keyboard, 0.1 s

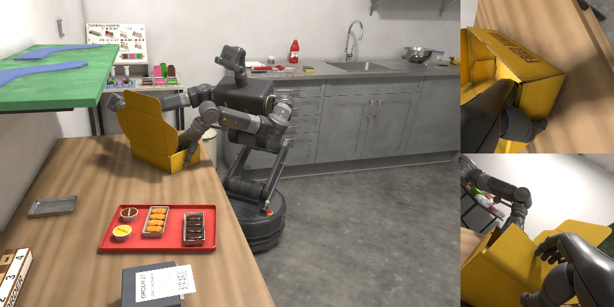R -349 491 1292, 41 69 -59, 57 -70 -43, 65, tips 15 7 124, 21 87 125, 4 87 125, -13 87 122, -27 89 109. L -165 572 1144, -21 78 -59, 64 -35 -69, 4, tips 18 -40 124, 21 -61 124, 5 -58 124, -12 -55 121, -27 -58 109. Base. Camera 595, 1 42 91, 100 -2 0

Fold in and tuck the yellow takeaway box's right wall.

R> d2 f7 s3 i1 j2 x1 L> x4
